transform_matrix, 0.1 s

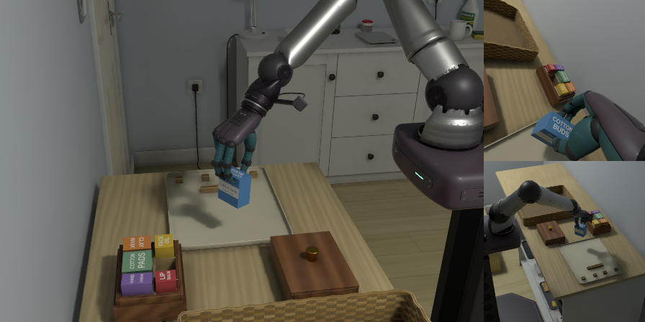R 524 -33 169, 8 0 -100, 82 57 7, 32, tips 15 22 124, 23 69 125, 6 70 125, -10 41 58, -22 41 52. Base. Camera 681 1018 725, -15 -88 -45, -99 16 0
matrix: -0.570 0.817 0.081 0.524 0.820 0.572 0.001 -0.033 -0.045 0.067 -0.997 0.169; gripper: 0.032; thumb: 0.015 0.022 0.124; index: 0.023 0.069 0.125; middle: 0.006 0.070 0.125; ring: -0.010 0.041 0.058; little: -0.022 0.041 0.052
base: 0.000 0.000 0.000

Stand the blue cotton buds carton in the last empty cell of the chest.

matrix: -0.429 0.865 0.262 0.561 0.898 0.441 0.016 0.008 -0.101 0.242 -0.965 0.193; gripper: 0.018; thumb: 0.016 0.035 0.122; index: 0.023 0.062 0.124; middle: 0.006 0.064 0.123; ring: -0.010 0.041 0.057; little: -0.021 0.041 0.051
